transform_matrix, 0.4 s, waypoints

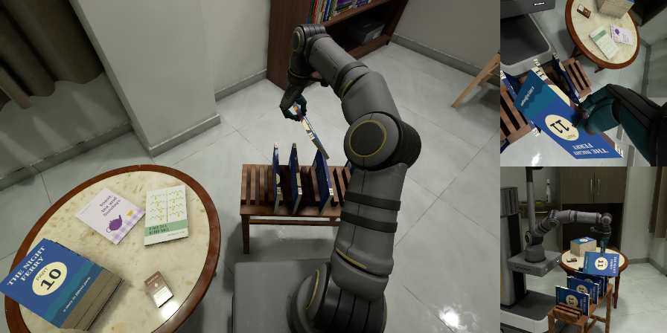R 553 -19 755, 10 -53 -84, -16 83 -54, 5, tips 12 29 104, 19 47 106, 5 47 105. Base. Camera 14 155 1232, 60 -3 -80, -5 -100 0
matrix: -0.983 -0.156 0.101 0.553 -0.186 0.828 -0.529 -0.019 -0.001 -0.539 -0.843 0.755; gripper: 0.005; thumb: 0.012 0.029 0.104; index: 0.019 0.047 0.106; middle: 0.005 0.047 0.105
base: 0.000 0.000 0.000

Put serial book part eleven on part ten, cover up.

matrix: -0.958 -0.138 0.250 0.544 -0.285 0.483 -0.828 0.096 -0.006 -0.865 -0.502 0.751; gripper: 0.000; thumb: 0.015 0.050 0.095; index: 0.017 0.035 0.101; middle: 0.004 0.038 0.100
base: 0.000 0.000 -0.001
